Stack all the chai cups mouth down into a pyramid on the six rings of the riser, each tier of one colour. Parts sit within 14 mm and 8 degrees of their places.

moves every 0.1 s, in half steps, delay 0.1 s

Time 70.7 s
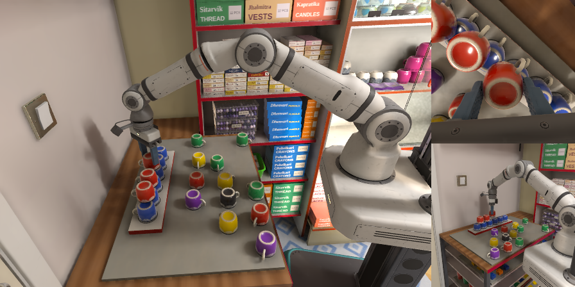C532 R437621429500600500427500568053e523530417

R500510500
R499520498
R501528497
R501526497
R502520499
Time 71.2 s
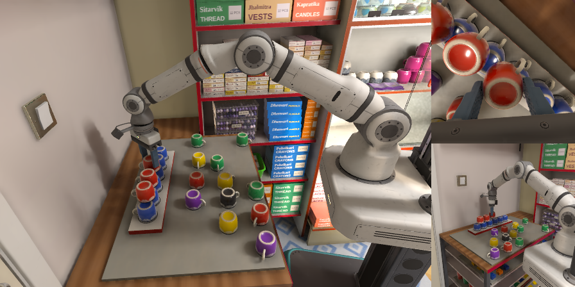C532 R437625428500600500427500568053e522532417

R500512500500498500511
hold
R500500500500500500500
hold
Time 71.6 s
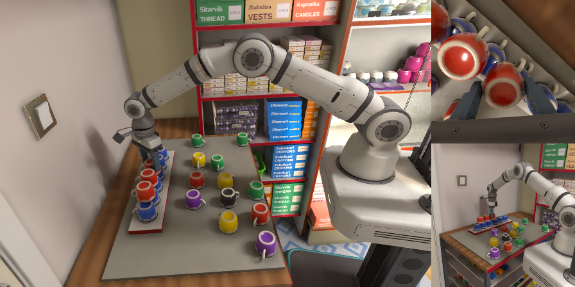C532 R437627428500600500426500567064e521533417

hold
hold
R503478501
R503456501
R511444501500504500500
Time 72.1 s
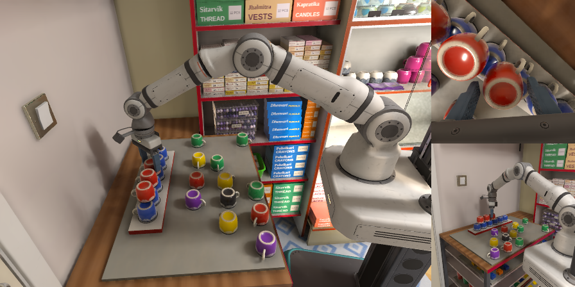C532 R437625429500600500426500568064e522531417

R525454498500508500504
R553468487500512500500
R581480471500514500500
R601492456500516500500
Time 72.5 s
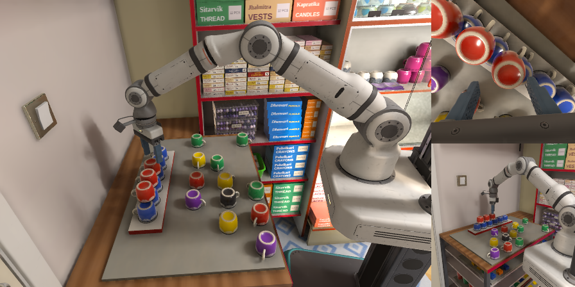C532 R442618428500600500430500571066e527524416

R610502449500518500500
R611510448500520500500
R611514448499520498500
R611520447499520498500
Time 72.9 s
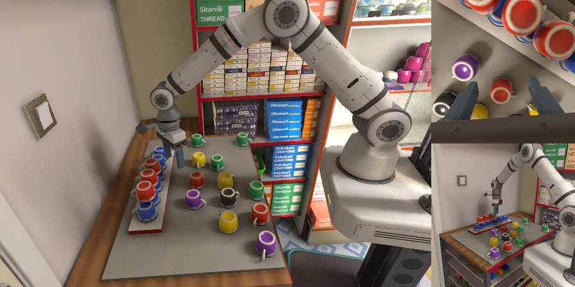C532 R462618419499600500439499579068e539507411

R608524445499522498500
R608526445499522498500
R609526447499522498500
R608528445500522500500
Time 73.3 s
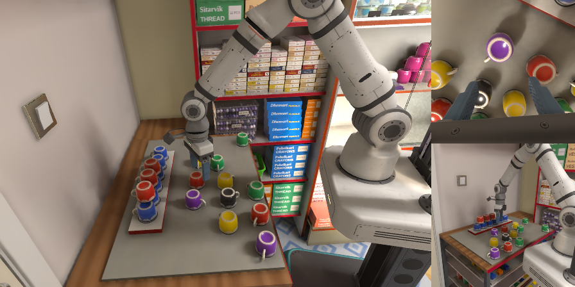C532 R484622408499600500451500587068e550498406

R606530446500520500500
R606532446499520498500
R605534447499518498500
R601534448500516500500
